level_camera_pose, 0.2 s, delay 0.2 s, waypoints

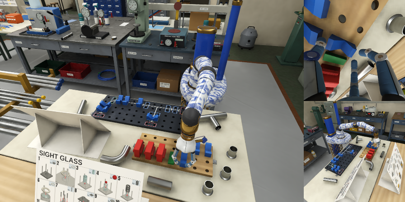R 139 758 528, -6 99 -16, -25 -17 -95, 67, tips 0 -82 146, 18 11 147, -18 10 146. Base. Camera 818, -1 60 80, 100 1 0
R535690382494599484475483405067t500500500i500500500m500500500 B500500500

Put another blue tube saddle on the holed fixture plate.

R535693382494599484475483405067
